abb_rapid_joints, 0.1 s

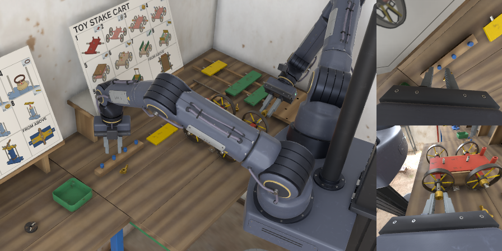R joints 76 41 16 113 19 56 -156, 263 -310 878, 17 82 -54, 98 -21 0, 20. L joints -2 69 10 58 -35 61 -32, 625 120 866, 0 0 -100, -84 -55 0, 28. Torso joints 576. Base. Camera -80 1102 1967, 32 -70 -64, -89 -46 6
T_ROB_R: MoveAbsJ [75.7,41.1,16.0,113.4,19.0,55.8,-156.0], vmax, fine, tool0;
T_ROB_R: g_MoveTo 19.8;
T_ROB_L: MoveAbsJ [-1.8,69.1,10.3,57.6,-34.8,60.7,-31.8], vmax, fine, tool0;
T_ROB_L: g_MoveTo 28.4;
Set_torso [575.9];
Set_base [0.0,0.0,0.0];

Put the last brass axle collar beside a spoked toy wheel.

T_ROB_R: MoveAbsJ [75.6,43.1,15.9,113.3,18.9,54.1,-156.5], vmax, fine, tool0;
T_ROB_R: g_MoveTo 0.5;
